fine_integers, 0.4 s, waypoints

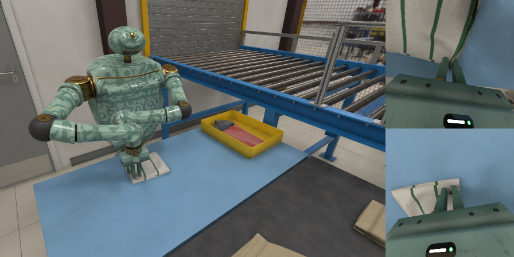R 433 -152 29, 0 -1 -100, -10 -100 1, 13. L 293 -136 29, 1 0 -100, -9 -100 0, 13. Base. Camera 1167 -438 655, -69 56 -46, 62 79 3
43332,-15242,2936,31314,-1561,40,1302,29319,-13635,2917,-31351,1418,-89,1299,0,0,0

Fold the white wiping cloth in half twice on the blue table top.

43135,-16913,3169,31324,-1565,34,3401,29067,-15236,3119,-31338,1420,-77,3398,-1,2,2
